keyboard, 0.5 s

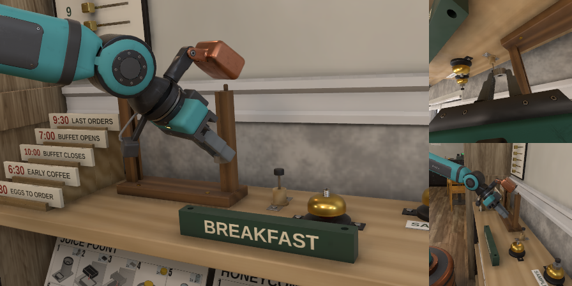R 0 161 720, 60 69 42, -57 0 82, 25. Camera 1129, -1 20 98, 100 7 0

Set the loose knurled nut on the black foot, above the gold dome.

> d103 s46 e9 x25
